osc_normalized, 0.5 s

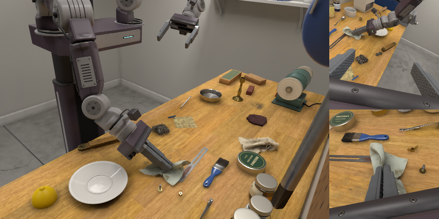R 654 -225 924, 74 33 -59, 41 -91 0, 2. L 382 123 1180, 21 -87 -44, -96 -27 8, 110. Camera 949 -641 1395, -53 69 -49, 77 63 6

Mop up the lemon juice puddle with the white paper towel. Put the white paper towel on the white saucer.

[0.002, 0.038, -0.029, 0.000, 0.000, 0.000, 0.95, 0.000, 0.000, 0.000, 0.000, 0.000, 0.000, -1.00]
